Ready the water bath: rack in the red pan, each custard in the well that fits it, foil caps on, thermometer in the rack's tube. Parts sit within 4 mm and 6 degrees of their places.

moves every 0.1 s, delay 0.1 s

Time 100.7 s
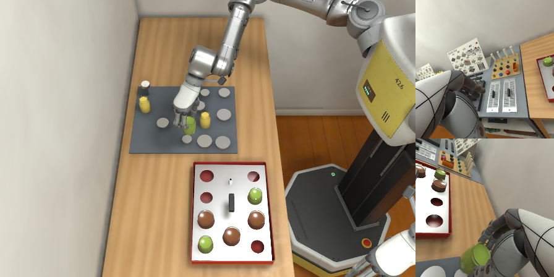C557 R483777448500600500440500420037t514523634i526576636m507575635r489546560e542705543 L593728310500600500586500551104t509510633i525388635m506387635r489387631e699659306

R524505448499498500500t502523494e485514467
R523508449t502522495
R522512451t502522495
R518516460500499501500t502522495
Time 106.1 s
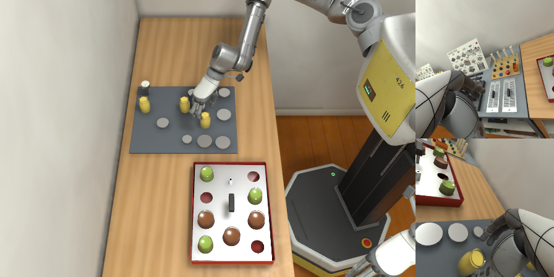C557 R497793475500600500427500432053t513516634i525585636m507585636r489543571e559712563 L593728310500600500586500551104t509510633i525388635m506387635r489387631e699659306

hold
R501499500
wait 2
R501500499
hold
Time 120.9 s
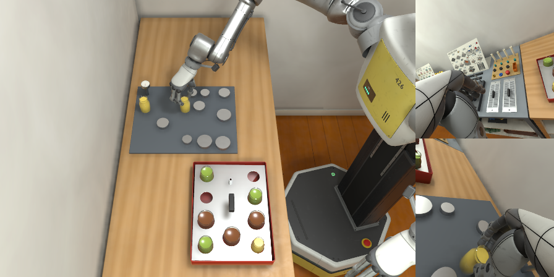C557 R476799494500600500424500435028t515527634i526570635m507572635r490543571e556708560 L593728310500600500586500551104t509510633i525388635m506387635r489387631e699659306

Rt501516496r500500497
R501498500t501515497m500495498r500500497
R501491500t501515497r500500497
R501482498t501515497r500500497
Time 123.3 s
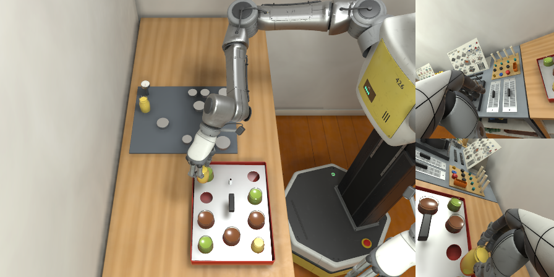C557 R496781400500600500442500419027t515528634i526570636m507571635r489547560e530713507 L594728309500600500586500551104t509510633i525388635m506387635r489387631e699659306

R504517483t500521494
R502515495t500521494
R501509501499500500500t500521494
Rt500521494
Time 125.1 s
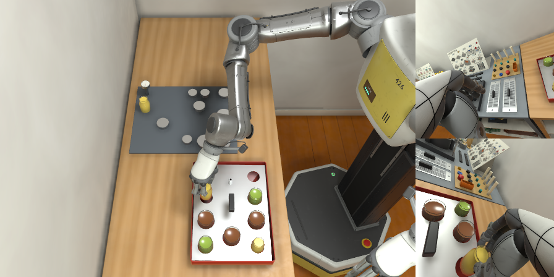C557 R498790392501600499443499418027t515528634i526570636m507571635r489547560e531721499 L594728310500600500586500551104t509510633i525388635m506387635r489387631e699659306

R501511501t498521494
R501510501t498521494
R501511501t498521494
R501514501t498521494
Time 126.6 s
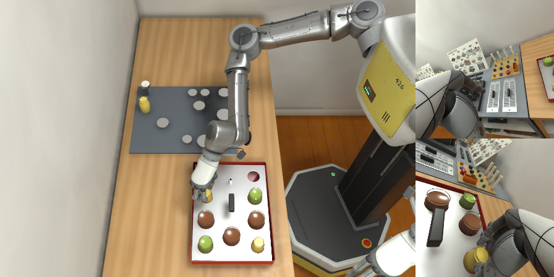C557 R498800392502600497443499418027t515527634i527570636m507571635r489547560e533729498 L594728310500600500586500551104t509510633i525388635m506387635r489387631e699659306

Rt500500499i500501500m500501500
Rt500499500i500501500m500501500
Rt499496500i500505500m500505500
Rt499493500i499510499m500508500r500498505
R501494501t499491500i499512500m500511500r501497507
R501485501t499494500i499508500r501497507
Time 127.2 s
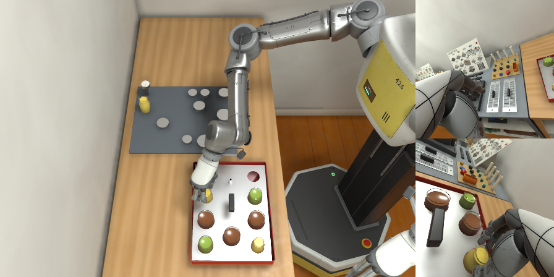C557 R498800392502600497443499418039t514522634i527577636m507577635r489546561e533729498 L594728310500600500586500551104t509510633i525388635m506387635r489387631e699659306

R497478507500501500500t500498500m500504500r500499506e496482506
R492475517r500500504
R484477529501503501500
R478482539501504500500r500500501
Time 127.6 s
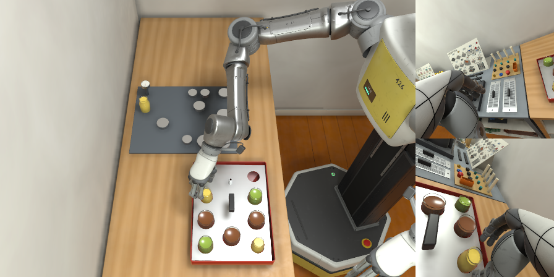C557 R497794393502600497442499418052t513517634i526584636m507585635r489543570e532723501 L594728309500600500586500551104t509510633i525388635m506387635r489387631e699659306

R473487545501505500500
R472491548501505500500
R472494548501506500500e504487527
R472495548501506501500e504486525
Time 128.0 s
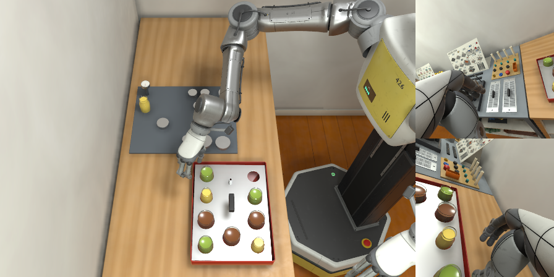C557 R487788409501600498438499422052t513517634i526584636m507585635r489543571e532717514 L594728310500600500586500551104t509510633i525388635m506387635r489387631e699659306

R472496548501507501500
R472497549501507501500
R472497549501507500500
R472498549501508500500
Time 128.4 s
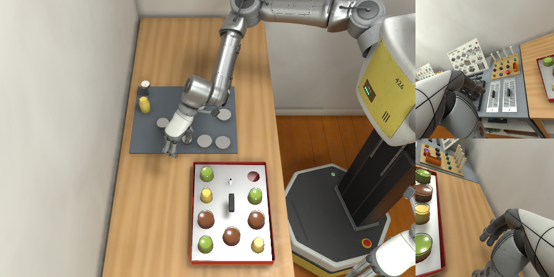C557 R474786431500600499430500428052t513517634i526584636m507585635r489543571e535713524 L594728310500600500586500551104t509510633i525388635m506387635r489387631e700659307

R472499548500508500500
R472500548500508500500e505494513
R472500548500507500500e504493510
R472500549500507501500e502496508
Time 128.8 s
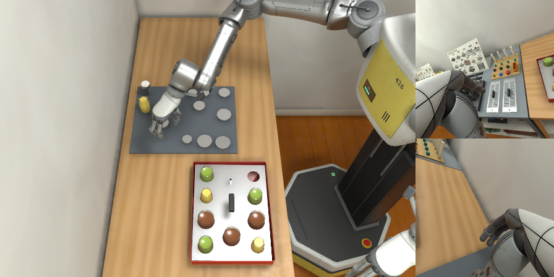C557 R462786451501600500423500436052t513517634i526584636m507585635r489543571e537710532 L594728310500600500586500551104t509510633i525388635m506387635r489387631e700659306

R472501548500507501500e501498505
R472501548501507501500
R472501548501506500500
R473504548500506500500
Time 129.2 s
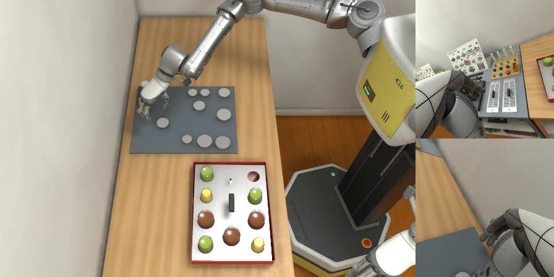C557 R451786468500600499418500443052t513517634i526584636m507585635r489543571e538708535 L593728310500600500586500551104t509510633i525388635m506387635r489387631e700659307

R473505546500505501500
R475508543500504501500
R481511533501503500500
R490513519501502500500
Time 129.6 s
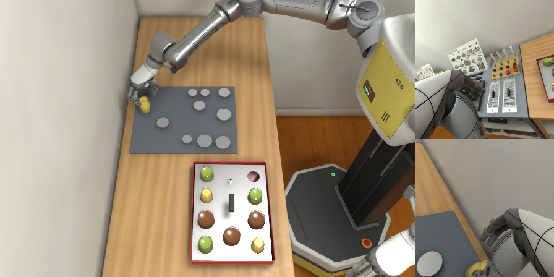C557 R440788487500600499414500450052t513517634i526584636m507585635r489543571e538712534 L593728310500600500586500551104t509510633i525388635m506387635r489387631e700659307

R496511508
hold
hold
hold
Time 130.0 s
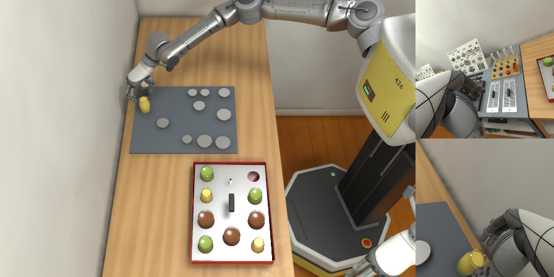C557 R435794494501600500413500452052t513517634i526584636m507585635r489543571e537716530 L593728310500600500586500551104t509510633i525388635m506387635r489387631e700659307

hold
hold
hold
R502499499
hold
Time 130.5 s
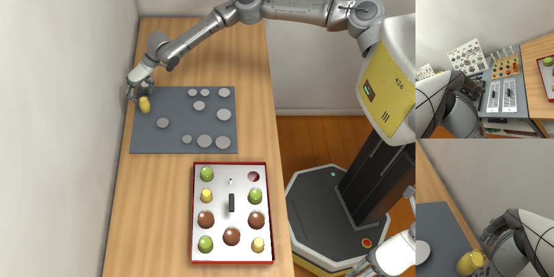C557 R435793494500600500413500452052t513517634i526584636m507585635r489543571e537716530 L593728310500600500586500551104t509510633i525388635m506387635r489387631e700659307

hold
hold
R501506501t501503500i500496500m500497500
R501512502t501505500i500494500m500495500
R501515502
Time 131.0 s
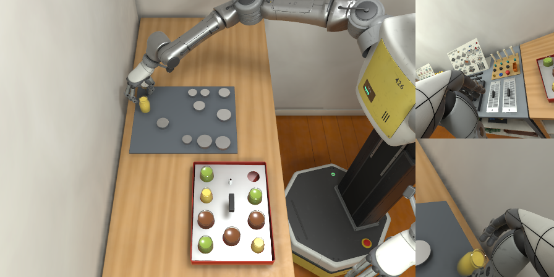C557 R435795494500600500413500452049t513518634i526582636m507583635r489543571e537716530 L594728310500600500586500551104t509510633i525388635m506387635r489387631e700659307

R501511501t501504500i500494500m500495500
R501506500t501503500i500494500m500495500
Rt501503500i500494500m500495500
Rt501503500i500494500m500495500
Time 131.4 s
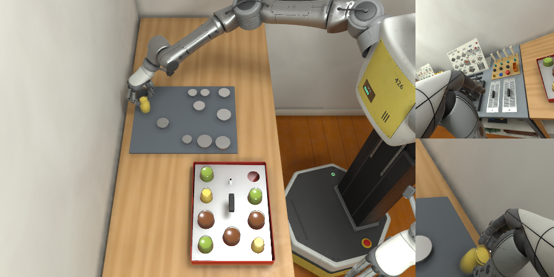C557 R435799495501600500413500452038t514523634i526575636m507577635r489543571e537720528 L593728310500600500586500551104t509510633i525388635m506387635r489387631e700659307

Rt501504500i500494499m500495500
Ri500494499m500495500
Rt500499500i500499500m500495500
Rt500501500i499499500m500499500
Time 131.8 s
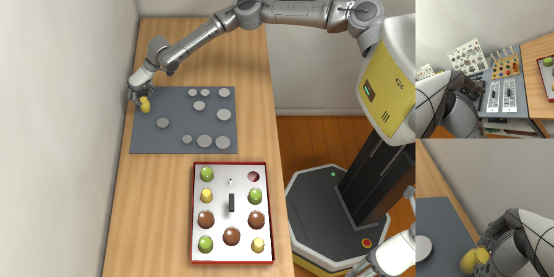C557 R435799495500600500412500452030t514525634i526570636m507571635r489543571e537720528 L594728310500600500586500551104t509510633i525388635m506387635r489387631e700659307

Rt501510499i499496499m500498499r500500499
Rt502518496i499492497m500495497r500500497
Rt501516496m500494497
Rt501516496i499490497m500492497r500500497
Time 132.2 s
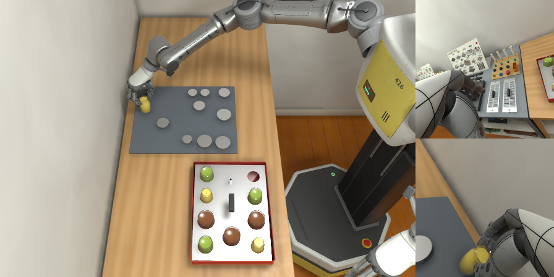C557 R435799495500600500413500452027t515527634i526570635m507571635r489543569e537720528 L593728310500600500586500551104t509510633i525388635m506387635r489387631e700659307

R502497500t501515497i498490498r500500497
R502490500t501515497m499492498r500500497e499493500
R504481498t501516497i498491498r500501497e499487505
R510472491500499501500t501517496r500501497e501479513
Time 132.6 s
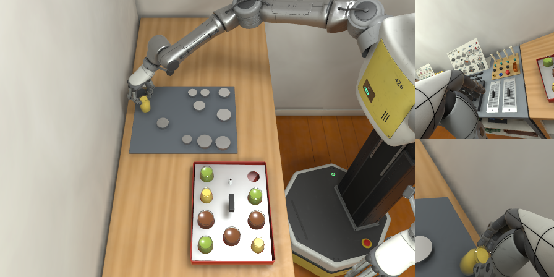C557 R435797494500600500413500452027t515526634i526569636m507570635r489543565e537719529 L593728310500600500586500551104t509510633i525388635m506387635r489387631e700659307

R519468481500497500500t501518495r500501497
R529469471500496500500t502519495i498490497m500492497r500501497
R536475464499494500500t502521494i498488496m500490496
R541482460499492500500t502522494r500501498
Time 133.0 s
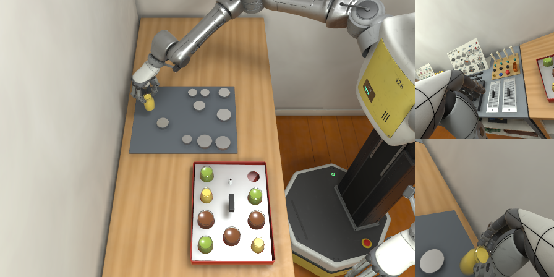C557 R443786486500600501415500448027t515527634i526569636m507570635r489545561e539709536 L594728310500600500586500551104t509510633i525388635m506387635r489387631e700659307

R542487459499491499500t502522494r500501499
R544491459500490499500t502522494e502493505
R545493459500490499500t501522494r500501500e503494504
R546494460499489499500t501522494e500497501
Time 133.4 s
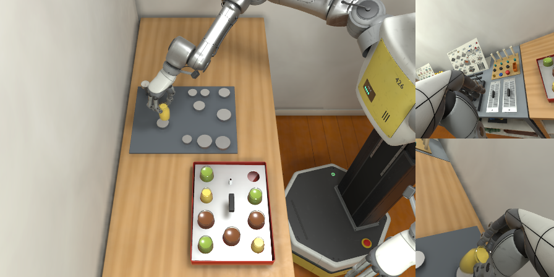C557 R460781469499600501422500438026t515527634i526569636m507570635r489546560e542704542 L593728310500600500586500551104t509510633i525388635m506387635r489387631e699659306

R546496460499489499500t501522494
R547498462499489499500t501522494
R547498463500489499500t501522494
R548499464500488499500t501522494
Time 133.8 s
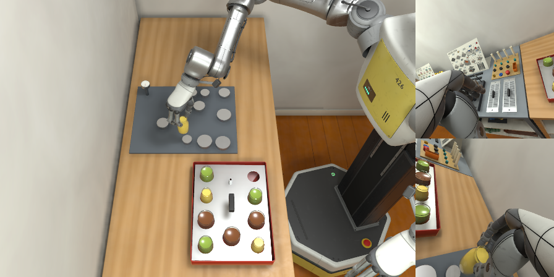C557 R479780453499600500432500427027t515527634i526569636m507570635r489547560e543704543 L593728310500600500586500551104t509510633i525388635m506387635r489387631e699659306

R548499464500488499500t501522494
R549499465499488499500t501522494e495504491
R549500466499489499500t501522494e494505489
R550501467500489500500t501522494
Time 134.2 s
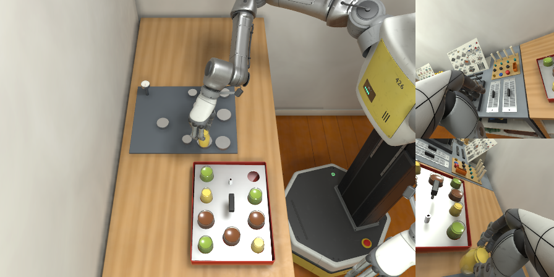C557 R498780438500600500445500416027t515527634i526569636m507570635r489547560e541706541 L593728310500600500586500551104t509510633i525388635m506387635r489387631e699659306

R550501468500490500500t501522493
R551501469499490499500t501522493
R551502470499490499500t501522494
R551504471500491499500t501522494
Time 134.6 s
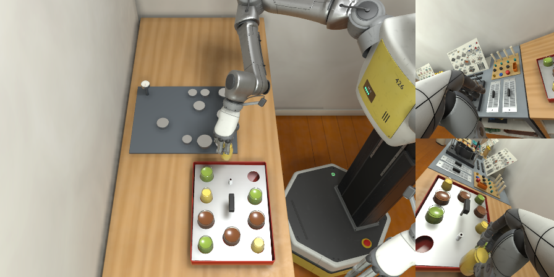C557 R519781424500600500458500409026t515527634i526569636m507570635r489547560e539711535 L594728310500600500586500551104t509510633i525388635m506387635r489387631e699659306

R550506473500492500500t501522494
R543508478500494500500t501522494e495519478
R533510484500496499500t501522494e497517482
R519513492t501522494e500516489
